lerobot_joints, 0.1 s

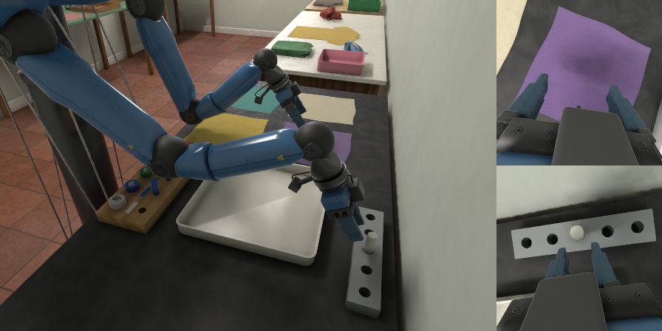R joints -4 44 69 -2 -83 3, 776 -176 84, 50 1 -87, 1 -100 0, 37. L joints 8 12 122 -1 -99 1, 570 291 90, 57 10 -82, 17 -98 0, 92. Torso joints 562. Base. Camera 711 -716 594, -25 78 -58, 95 31 0
{"right_j1.pos": -3.8, "right_j2.pos": 43.9, "right_j3.pos": 68.6, "right_j4.pos": -1.6, "right_j5.pos": -82.6, "right_j6.pos": 3.3, "right_grip.pos": 39, "left_j1.pos": 8.3, "left_j2.pos": 12.2, "left_j3.pos": 121.8, "left_j4.pos": -1.0, "left_j5.pos": -98.8, "left_j6.pos": 1.3, "left_grip.pos": 98, "t1.pos": 561.8, "forward.pos": 0.0, "left.pos": 0.0, "turn_left.pos": 0.0}

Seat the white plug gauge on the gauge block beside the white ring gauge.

{"right_j1.pos": -3.8, "right_j2.pos": 44.6, "right_j3.pos": 66.7, "right_j4.pos": -1.6, "right_j5.pos": -81.4, "right_j6.pos": 3.3, "right_grip.pos": 39, "left_j1.pos": 8.3, "left_j2.pos": 12.2, "left_j3.pos": 121.7, "left_j4.pos": -1.0, "left_j5.pos": -98.8, "left_j6.pos": 1.3, "left_grip.pos": 98, "t1.pos": 561.8, "forward.pos": 0.0, "left.pos": -0.1, "turn_left.pos": 0.0}
